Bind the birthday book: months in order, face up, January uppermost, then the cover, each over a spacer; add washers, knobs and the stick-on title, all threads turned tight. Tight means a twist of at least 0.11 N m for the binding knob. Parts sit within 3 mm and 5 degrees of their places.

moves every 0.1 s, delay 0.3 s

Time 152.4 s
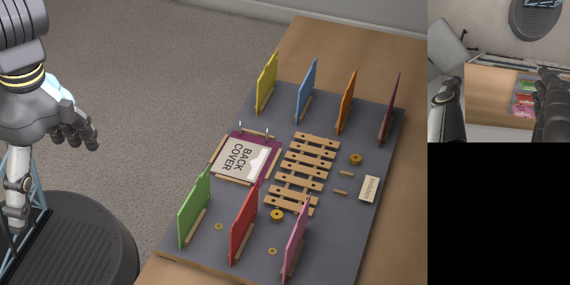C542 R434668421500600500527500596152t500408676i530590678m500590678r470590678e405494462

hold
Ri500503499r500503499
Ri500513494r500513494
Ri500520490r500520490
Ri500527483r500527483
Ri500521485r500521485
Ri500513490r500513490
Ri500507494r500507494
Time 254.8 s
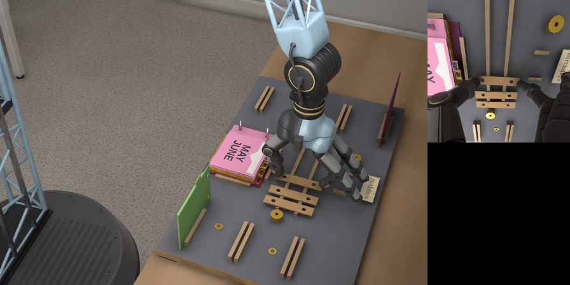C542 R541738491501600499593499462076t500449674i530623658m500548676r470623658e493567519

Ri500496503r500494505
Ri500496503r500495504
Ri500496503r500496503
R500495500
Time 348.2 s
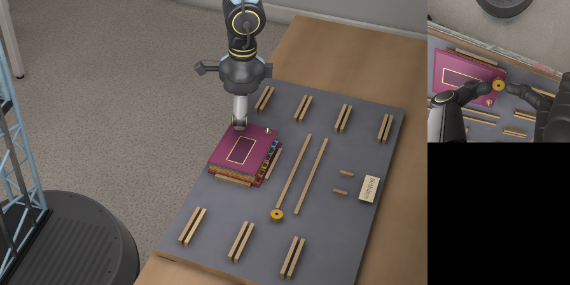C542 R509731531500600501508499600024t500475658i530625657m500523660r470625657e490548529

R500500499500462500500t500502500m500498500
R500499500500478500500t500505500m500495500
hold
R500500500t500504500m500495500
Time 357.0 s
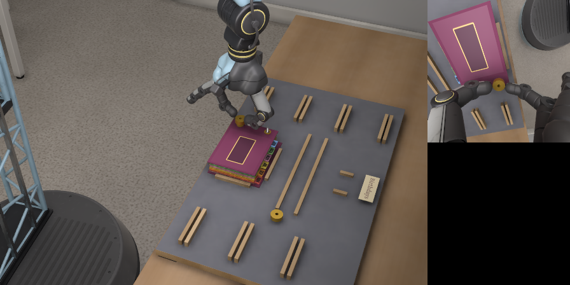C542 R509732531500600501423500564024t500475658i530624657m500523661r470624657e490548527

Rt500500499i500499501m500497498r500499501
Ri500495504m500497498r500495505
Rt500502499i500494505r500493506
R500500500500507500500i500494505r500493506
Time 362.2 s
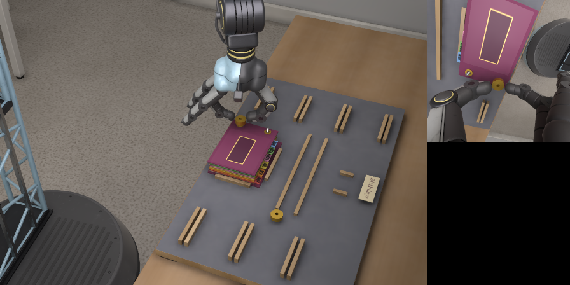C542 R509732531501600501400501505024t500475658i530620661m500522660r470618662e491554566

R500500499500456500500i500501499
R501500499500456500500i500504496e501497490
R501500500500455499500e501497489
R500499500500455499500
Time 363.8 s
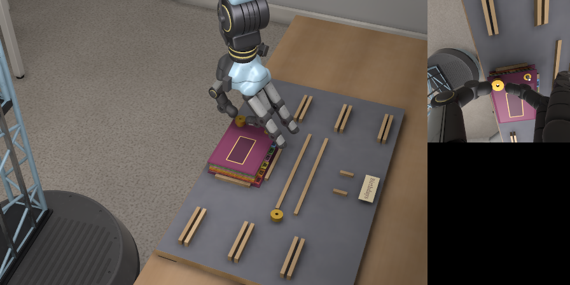C542 R510732530501600501587500451023t500476658i530620662m500522660r470624657e491549541

R499500500500445500500i500503497
R499500500500445500500i500503497
R500500501500444499500
R499500500500444499500i500505496
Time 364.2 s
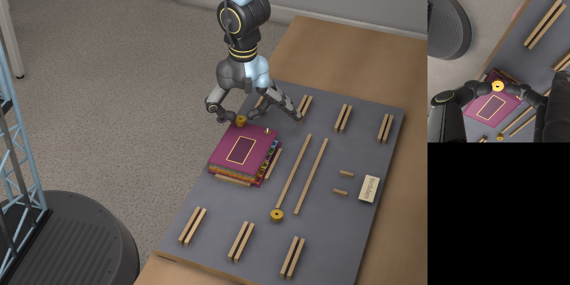C542 R510732531501600501596499528023t500476658i530617663m500522660r470624657e491548536

R499500499500444500500i500506495
R499500499499445500500i500506495
R500500501499445500500i500505496
R499500500500445499500i500505496
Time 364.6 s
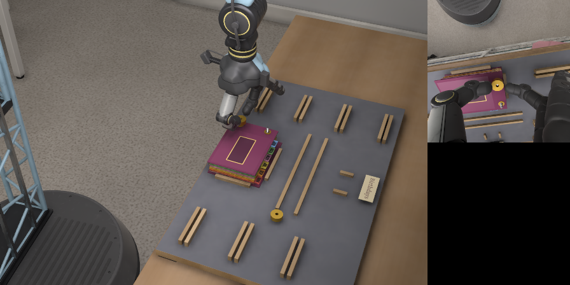C542 R510732531501600501556498583023t500476658i530616664m500522660r470624657e491548532

R499500499500444500500i500504496
R499500499500446500500
R500500500499452500500i500503497
R500500500500461499500t500502500i500503497m500497500
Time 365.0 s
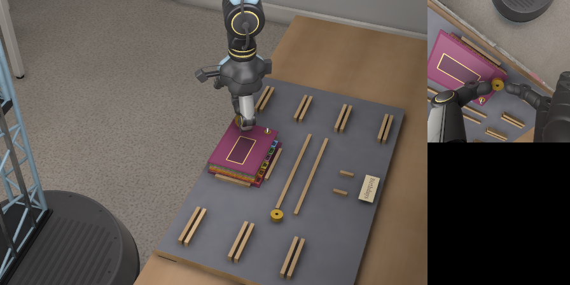C542 R509732531501600501471499596023t500476658i530623659m500522660r470624657e491548530

R499499500500478499500t500505500m500494499
hold
R500500500500500500500t500504500i500504496m500495500
Rt500500499m500499499
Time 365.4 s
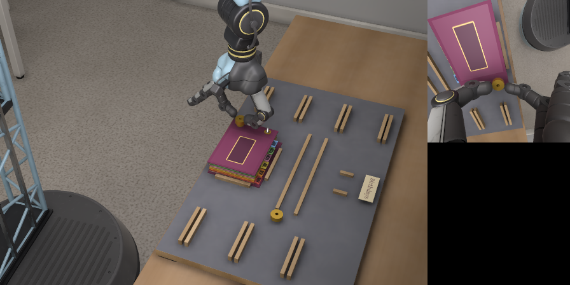C542 R509732531501600501419500559021t500476658i530621660m500521660r470624657e490548528

Rt500501498i500502498m500497498r500497503
Ri500499500r500494505
Rt500502499i500499501m500496499
R500500500500510500500r500496504
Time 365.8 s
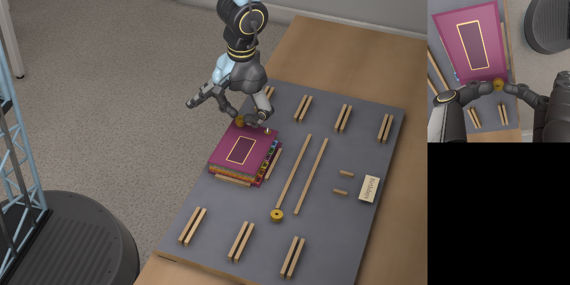C542 R509732531501600501418500558017t500478658i530620661m500518660r470624657e490548527

R500500500500525500500i500501499r500495504
R501500501500540500500
R501500501500550500500r500499501
R501500500500555500500i500498502
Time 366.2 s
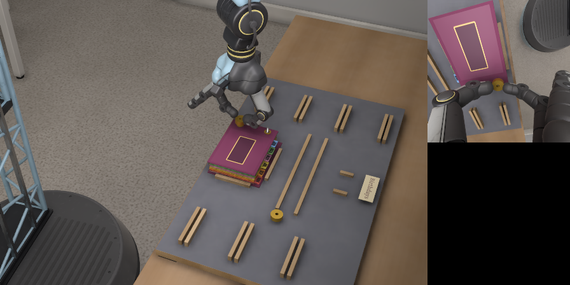C542 R509732531501600501424500565016t500478658i530617663m500518660r470619662e490548527

R501500500501556501500
R501500500501556501500e501501507
R501500500501556500500i500500499
R501500500500561500500
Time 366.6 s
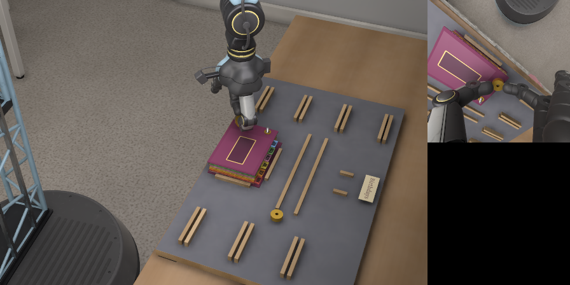C542 R509732531501600500484500599016t500478658i530616664m500517660r470615665e491548530

R501500500500565500500i500499500
R501500500500560501500i500496503
R501500499500556501500
R500501499500555500500
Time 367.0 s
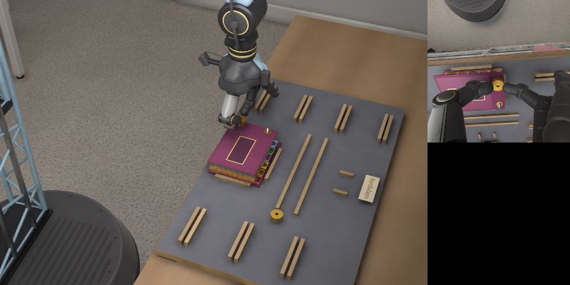C542 R509732531501600501559499581016t500478658i530615665m500517660r470616664e491548533

R500501499500555500500
R500500499501556500500
R500500500501556500500
R499501500500556500500
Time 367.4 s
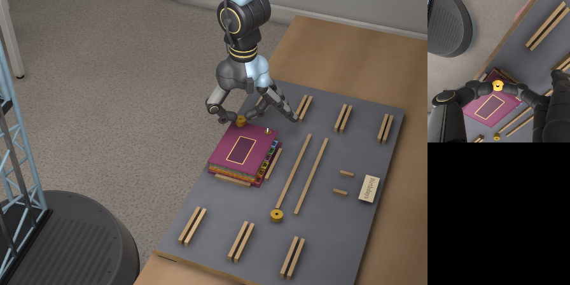C542 R510732531501600500599499514016t500478658i530611668m500517660r470616664e491548537

R499500500500556501500e501503523
R499500500501555501500e501504528
R499501500501554500500
R499500500500552500500
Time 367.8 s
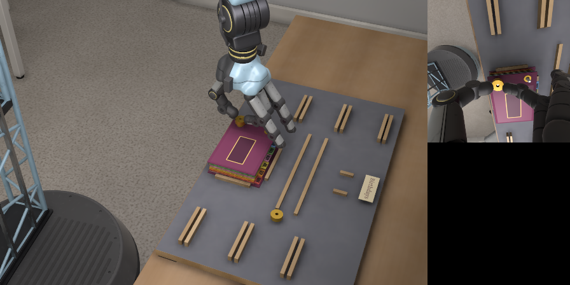C542 R510732530501600501579500439016t500478658i530611668m500517660r470616664e491549540

R499500501500549501500
R499501501500547501500
R499501501500546500500e500507521
R499501500500545500500m500496498
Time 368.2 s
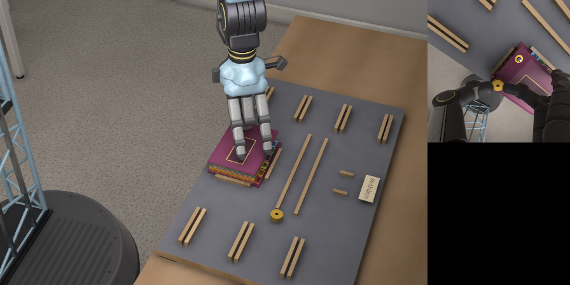C542 R509732530501600501515501401016t500478658i530611668m500517660r470616664e492550550

R499501501500544501500
R499501501500545501500
R499500501500545500500e499504512
R500500501501544500500
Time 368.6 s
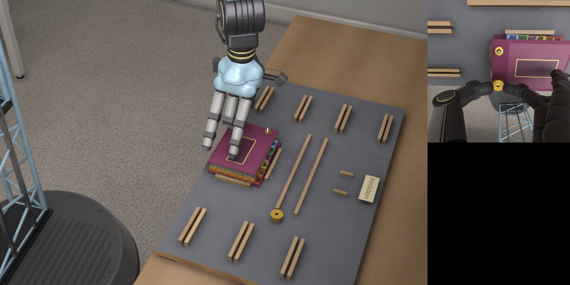C542 R509732530501600501452501412016t500478658i530611668m500518660r470616664e491552559

R500500501501543501500
R500500501500543501500e499503509
R500500501500543501500
R500500501500543500500
